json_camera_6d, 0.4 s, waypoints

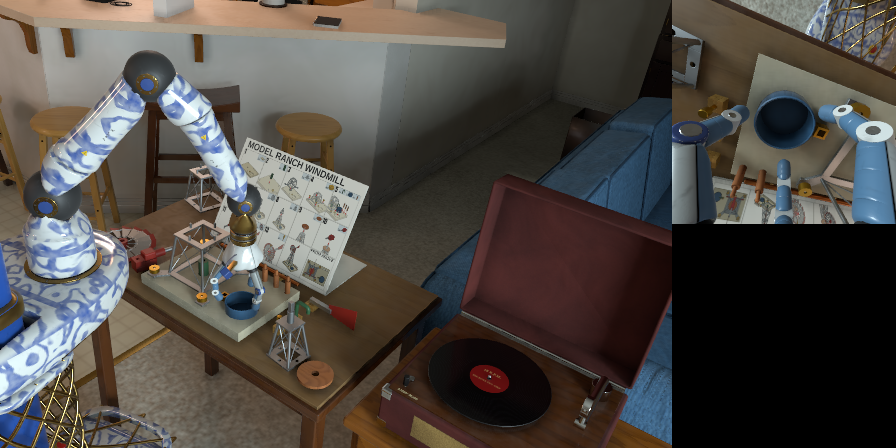R -222 165 1517, -9 86 50, -68 -42 60, 88, tips 0 -52 147, 45 26 147, -45 26 147. Base. Camera 1009, 8 -86 -51
{"arm": {"position": [-0.222, 0.165, 1.517], "rotation": [-0.729, 0.286, -0.622, -0.679, -0.420, 0.602], "gripper": 0.088, "thumb": [0.000, -0.052, 0.147], "index": [0.045, 0.026, 0.147], "middle": [-0.045, 0.026, 0.147]}, "base": [0.000, 0.000, 0.000]}

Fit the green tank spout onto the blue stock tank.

{"arm": {"position": [-0.175, 0.138, 1.500], "rotation": [-0.878, 0.148, -0.455, -0.464, -0.495, 0.735], "gripper": 0.059, "thumb": [0.000, -0.035, 0.147], "index": [0.032, 0.018, 0.147], "middle": [-0.031, 0.018, 0.147]}, "base": [0.000, 0.000, 0.000]}
